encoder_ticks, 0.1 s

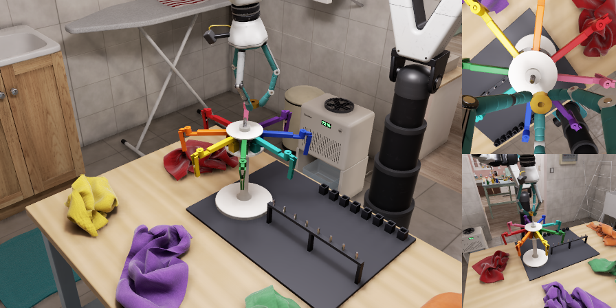R joints 107 43 -104 110 106 -83 -134, 535 -157 291, -8 6 -100, -95 -30 6, 24, tips 0 -17 199, 18 10 199, -15 10 199. Torso joints 487. Base. Camera 1308 514 803, -61 -58 -54, -69 72 0
3270,2542,866,3294,3258,1099,522,24,0,-17,199,18,10,199,-15,10,199,487,0,0,2048

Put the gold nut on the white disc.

3259,2532,872,3270,3251,1102,475,9,0,-8,197,6,3,195,-3,3,195,487,0,0,2048
